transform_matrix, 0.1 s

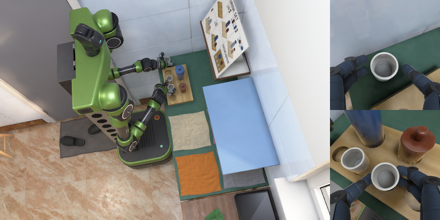R 335 108 50, 54 37 -75, 55 -84 -2, 39, tips 0 -28 145, 12 28 146, -12 28 146. L 348 340 41, 36 61 -70, 87 -50 0, 63, tips 0 40 145, 12 -40 146, -12 -39 146. Base. Camera 382 -832 1825, -6 40 -91, 98 -16 -13
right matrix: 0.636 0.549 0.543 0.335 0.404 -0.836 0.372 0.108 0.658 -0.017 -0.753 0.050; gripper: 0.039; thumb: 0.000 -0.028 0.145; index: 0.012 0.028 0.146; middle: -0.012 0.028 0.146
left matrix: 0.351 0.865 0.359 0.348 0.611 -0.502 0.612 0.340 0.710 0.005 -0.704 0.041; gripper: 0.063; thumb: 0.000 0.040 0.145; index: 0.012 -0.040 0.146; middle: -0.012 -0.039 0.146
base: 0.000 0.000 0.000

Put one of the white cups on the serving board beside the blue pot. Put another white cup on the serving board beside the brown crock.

right matrix: 0.636 0.549 0.542 0.334 0.404 -0.836 0.372 0.108 0.657 -0.017 -0.754 0.048; gripper: 0.024; thumb: 0.000 -0.014 0.141; index: 0.012 0.016 0.143; middle: -0.012 0.017 0.143
left matrix: 0.351 0.865 0.359 0.348 0.611 -0.502 0.612 0.340 0.710 0.005 -0.705 0.041; thumb: 0.000 0.041 0.145
